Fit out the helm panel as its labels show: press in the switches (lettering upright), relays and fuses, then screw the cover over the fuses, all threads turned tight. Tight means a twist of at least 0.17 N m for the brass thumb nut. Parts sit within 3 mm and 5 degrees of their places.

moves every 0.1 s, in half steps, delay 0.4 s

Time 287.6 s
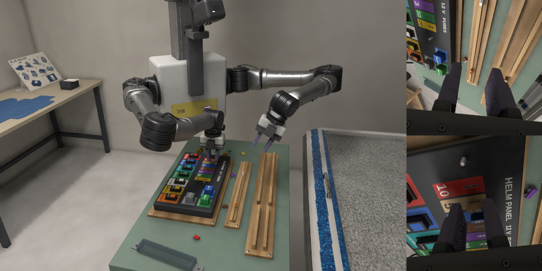C525 R510654527500600500596500474019e465590462 L551624494458591500587540470033e629578551

R500504500
R500508500
R499512502
R499516502e501504498
R497522501
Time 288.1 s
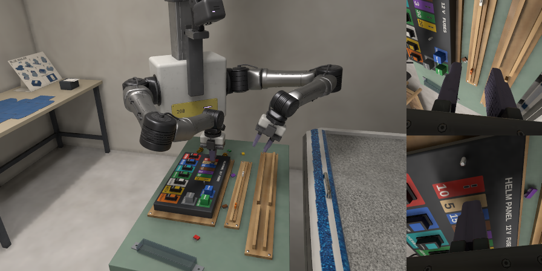C525 R510654527500600500596500474000e465590462 L551624494458591500587540470033e629578551

R496528502
R496530502
R496532502
hold
hold
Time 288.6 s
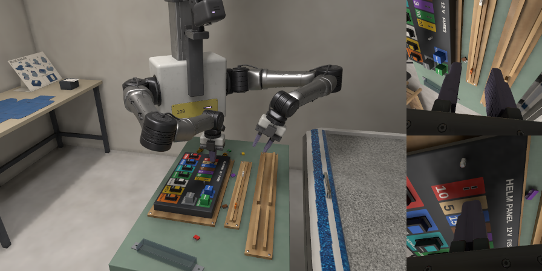C525 R510655527500600500597500474000e465590462 L551624494458591500587540470033e629578551

R497518501
R499508502
R499506502
hold
hold
hold
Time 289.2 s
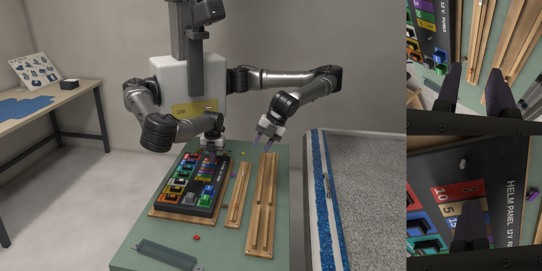C525 R510656527500600500597499474000e465591462 L551625494458591500587540470033e629578551

R500502500
R500498500500500500526
R500496500
hold
hold
hold
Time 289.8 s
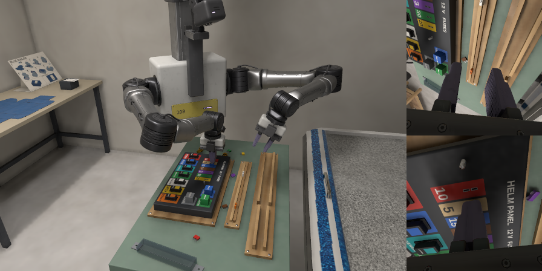C525 R510656527500600500596500474000e465591462 L551624494458591500587540470033e629578551

hold
hold
hold
R500502500
R500508500
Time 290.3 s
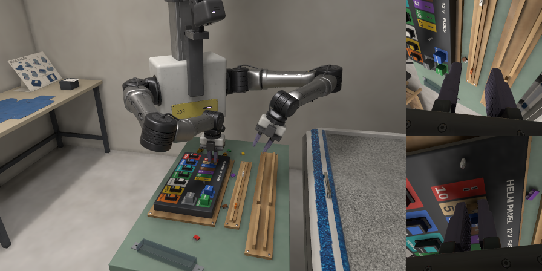C525 R510656527500600500596500474017e465590462 L551624494458591500587540470033e629578551

R500512500
R502508501
hold
R500500500
R498500499502500501474
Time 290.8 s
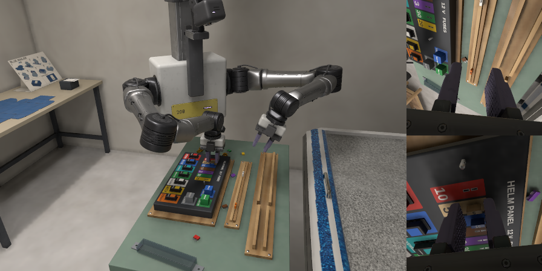C525 R510657527500600500596500474026e465591462 L551624494458591500587540470033e629578551

hold
hold
hold
hold
hold
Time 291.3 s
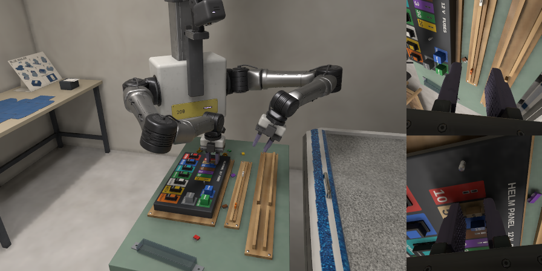C525 R510658527500600500596500474026e465592462 L551624494458591500587540470033e629578551

hold
hold
R502498501
hold
hold
R500496500500500500512
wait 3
R500500500
hold
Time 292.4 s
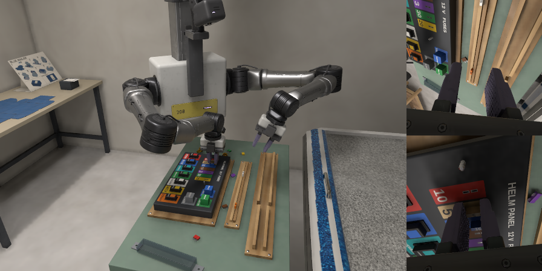C525 R510658527500600500596501474018e465592462 L551624494458591500587540470033e629578551

R500494500
R500482500
R498466492
R496450478500504500500
R489450449500508500503
R482460413500512500500
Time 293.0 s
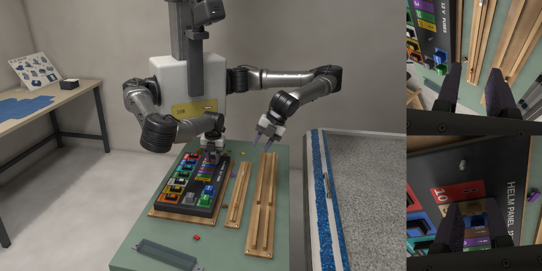C525 R510656527500600500596501474030e465591462 L551624494458591500587540470033e629578551

R477472388500512500500e386466479
R474484378500512500500e390476488
R475492377500512500500e394488493
R475496379500512500500e406496499
R475500379498510499500e420498504
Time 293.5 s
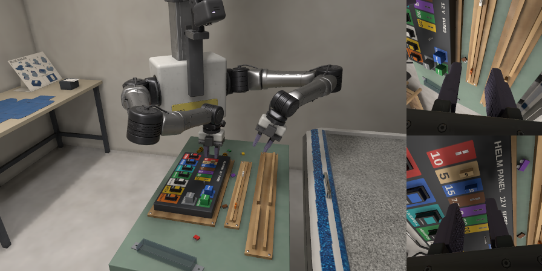C525 R508645516500600500595500468030e453582458 L551624494458591500587540470033e629578551

R475504379497510501500
R475506379499510502500
R475510379500512500500
R475516379500512500500
R475520379499510502500
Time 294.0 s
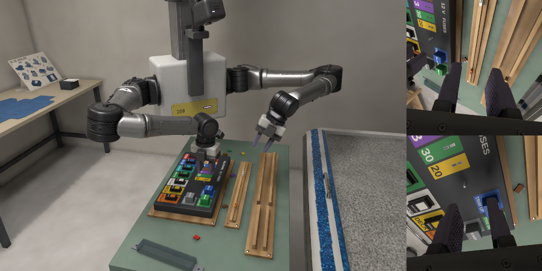C525 R501643482500600501591500458033e425579457 L551625494458591500587540470033e629578551

R476526382497510501500e494512501
R478536383498512499500e507518497
R482542406500512500500
R490548440498510499500
R497546472497506501500
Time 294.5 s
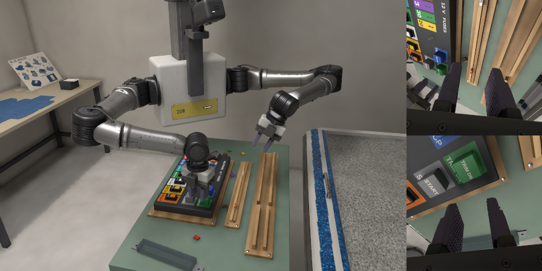C525 R494646449500600501586501449033e415582458 L551624494458591500587540470033e629578551

R501530491
R503518499
hold
R502502501
hold
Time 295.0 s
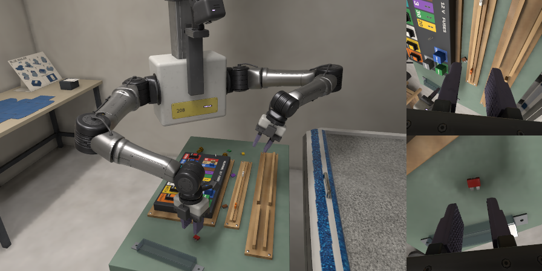C525 R489657428500600501581500441033e417588457 L551625494458591500587540470033e629577551

hold
hold
R498510499
R497520498
R495530497500502500500
R498534496
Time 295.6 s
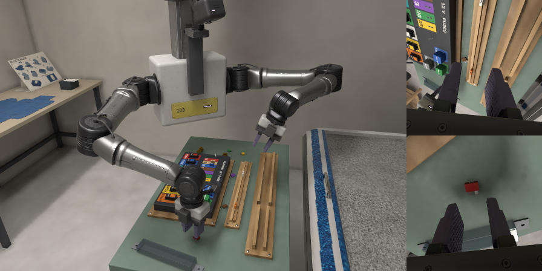C525 R490659427500600500581500441033e418590457 L551624494458591500587540470033e629577551

R499530497
R500524500
R500516500
R500510500
R500506500
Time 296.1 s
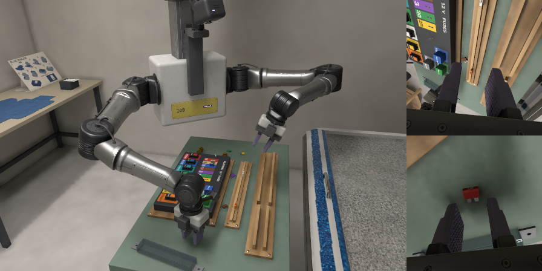C525 R489666427500600500580500440033e418593457 L551624494458591500587540470033e629577551

hold
hold
R500500500500500500467
hold
hold
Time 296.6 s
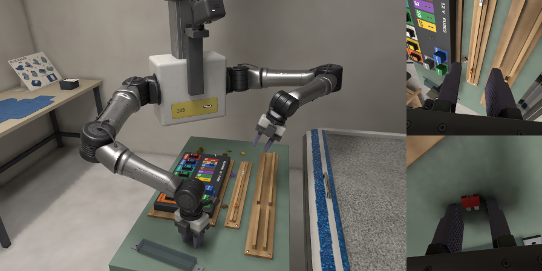C525 R489670427500600500580500440033e419595457 L551624494458591500587540470033e629577551

hold
hold
hold
hold
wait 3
R500488500
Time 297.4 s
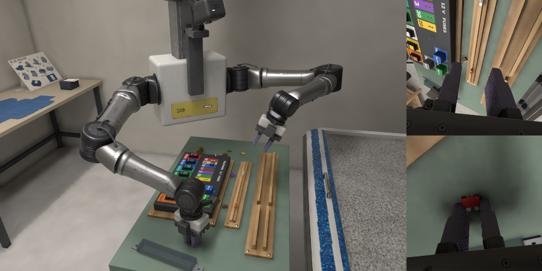C525 R489670427500600500580500441018e419595457 L551624494458591500587540470033e629577551

R500474500
R500456500
R500440500
R500420500
R501408498
R501418498e491454503
R500442500e496464502
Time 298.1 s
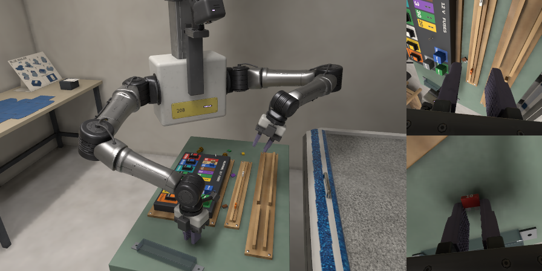C525 R489664427500600500580500441018e418592457 L551624494458591500587540470033e629577551

R499470502
hold
hold
hold
hold
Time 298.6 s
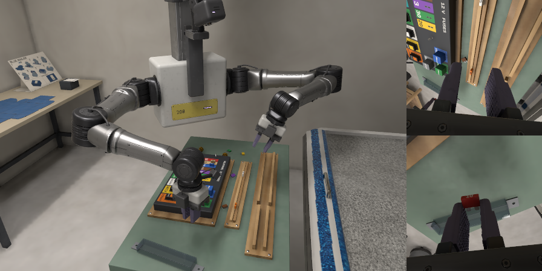C525 R489644427500600500580500441018e415582458 L551625494458591500587540470033e629578551

hold
R500494500 L500496500
R500482500e500482500 L500482500e500484500
R500466500e500468500 L500466500e500468500
R501458498e500460500 L501458498e500460500
R500462500e500462500 L500462500e500462500
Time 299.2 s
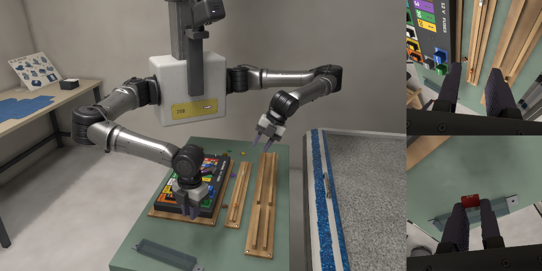C525 R489642427500600500580500441018e415581458 L551624494458591500587540470033e629578551

R500472500e500468500 L500474500e500468500
L500490500
hold
hold
hold
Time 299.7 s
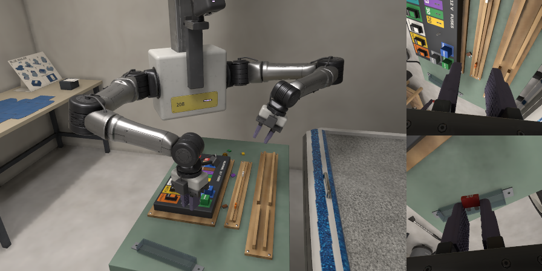C525 R489633427500600500580500441018e415573458 L551615494458591500587540470033e629570551

hold
B499499501
B495494508
B489484521
B482473534
B474465546
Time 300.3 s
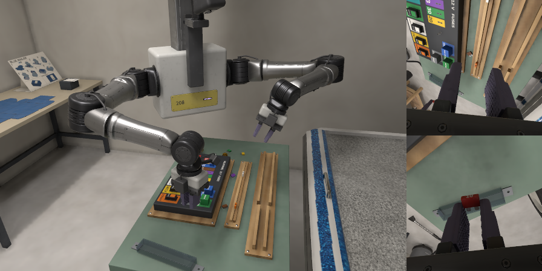C525 R489632426500600500580500441018e415571458 L551614494458591500587540470033e629568551

B468459554
B463455560
B458454564
B456456564
B457461560
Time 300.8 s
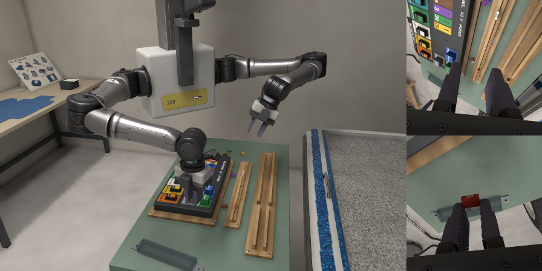C525 R492632432500600500587500450018e415571455 L545614507458591495589540481033e619568569

B461468553
B467476544
B475483533
B485490519
hold
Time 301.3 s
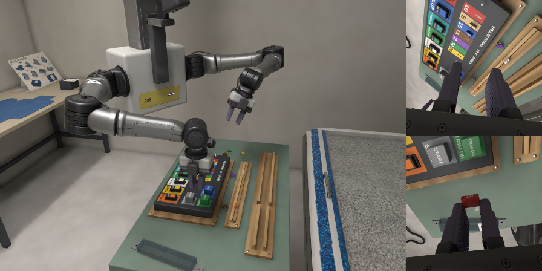C525 R494632450500600500596500472018e414571454 L528615535460591485591540502033e586568612

hold
hold
hold
hold
hold
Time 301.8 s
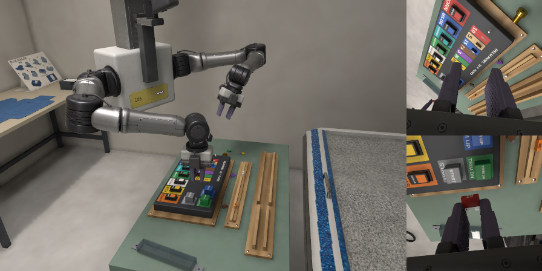C525 R495632459500600500598500480018e415571455 L522615546462591482591540510033e569568631

hold
hold
hold
R501500520513502495500 L492498487488506497503
R505502547531504490500 L481498470472512491500
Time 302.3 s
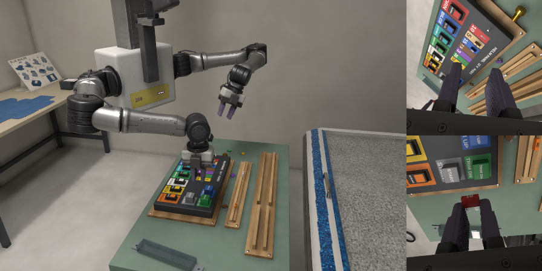C525 R495632458500600500598500480018e415571455 L522614546462591482591540510033e570568630

R507502582547506484500 L465498445461516483500
R509502612557506480500 L450498420452518477500
R511500623561508478500 L442500408451520476500e496500425
R510498620559508480500 L441506405453520473500
R508496595550506483500 L445516403454516471500
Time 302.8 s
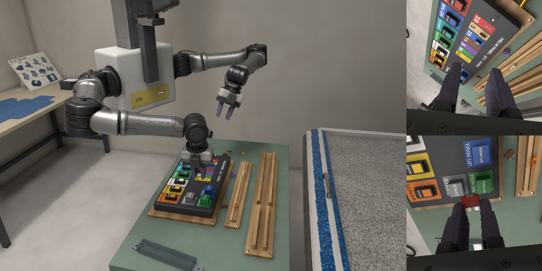C525 R496632466505599516598498478018e413573455 L520614541465589472593536499034e569569629

R503496563539504488500 L452524407460514473500
R502498533524502492500 L464530428472510481500
R502500516512500496500 L480532450485504490500
R503500507507500497500 L495526472493500496500
L497516486
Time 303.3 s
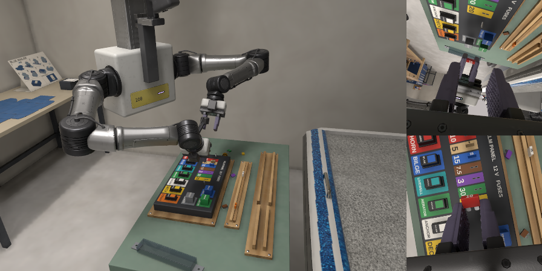C525 R498632495523576560595495470018e408587454 L504617516478577440596505472036e568571608

R500500500 L499510494
L499504497
hold
hold
L497506493
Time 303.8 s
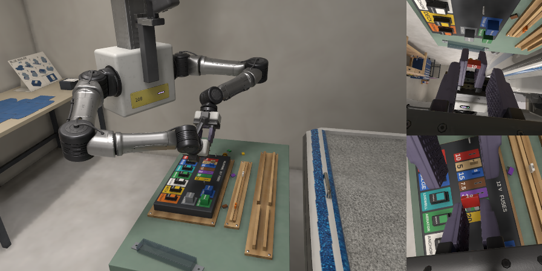C525 R498632498526569567595495469018e406592455 L500623506482572433595495469036e564579596

L496514485
L495518482
L494516484
L495512489
L498508492
L501504496
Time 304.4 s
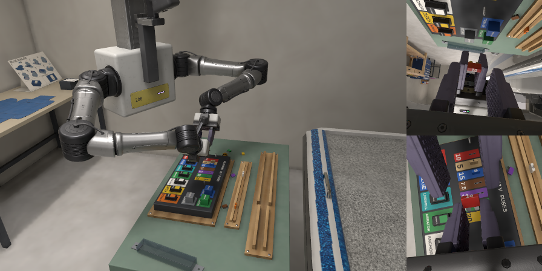C525 R498632498526570567595495469018e406592455 L500625504482572433595495469036e564580594

hold
L500500500500500500464
hold
hold
hold
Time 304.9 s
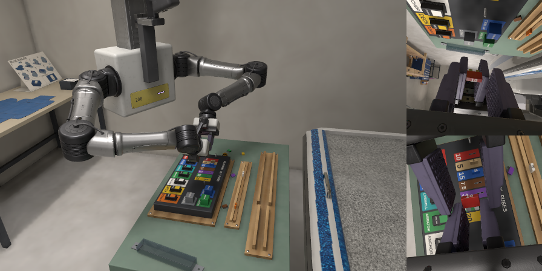C525 R498632498526570567595495469018e406592455 L499628501482572433595495469036e562582592

hold
hold
hold
hold
R500500500500500500515
hold
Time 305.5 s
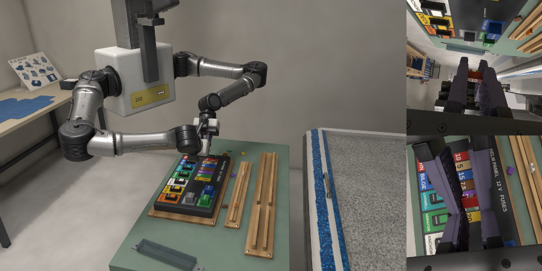C525 R498632498526570567595495469018e406592455 L499628501482572433595495469018e562582591

hold
hold
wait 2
R498496496 L501496506
R495488489 L504486515
R493478486503496502500 L510482531509500497500
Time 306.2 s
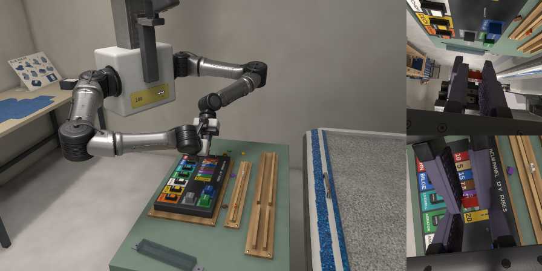C525 R498632498526570567595495469033e406592455 L499628501482572433595495469018e562582591

R491472484509492508500e506486499 L519488551526498494500
R492468497515486520500e528484502 L527512574543498490500
R495466521525478531500e550490508 L537548592559496487500
R499468540529470536500 L540578597566494484500e498474499
R502470547530468537500 L539596589567494483500e493498481
R502476540527472535500 L529596568558494486500e490514469
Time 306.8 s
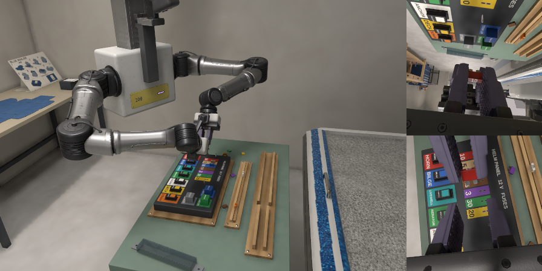C525 R497628495522568570596499471033e406590454 L501625508484578439595496469018e564576595

R499484526520478528500 L515582542541496489500
R498492513512486518500 L507558519522498493500
R498498506 L503536507509498497500
L501518503
L500508500
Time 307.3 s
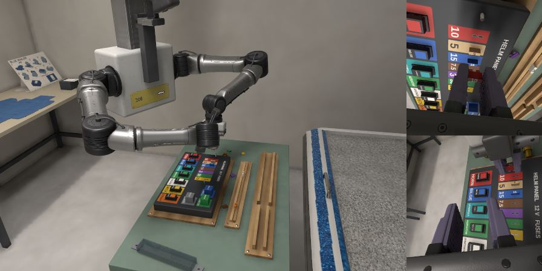C525 R496619504482549585594534500033e423590459 L511645531497599490596500473018e563572594

hold
hold
L498504499
L498508496
L499510497
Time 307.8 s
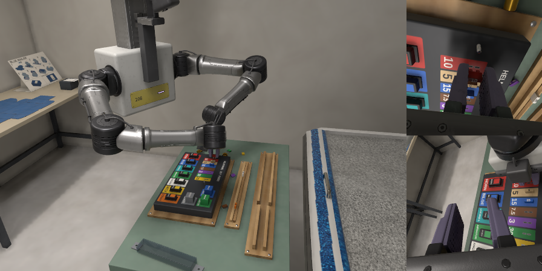C525 R496618506473543586591541508033e427590460 L511654533500600501597500474018e562576590

L500508500
L499506502
L499508502
L499510502502502501500
L499512502
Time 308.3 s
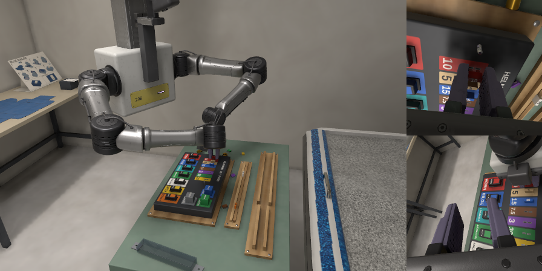C525 R496618506473543586591541508033e427590460 L511656533500600500597500474018e561577589

L499512502
hold
hold
L499506502
L499502502500500500510
L499502502500500500508
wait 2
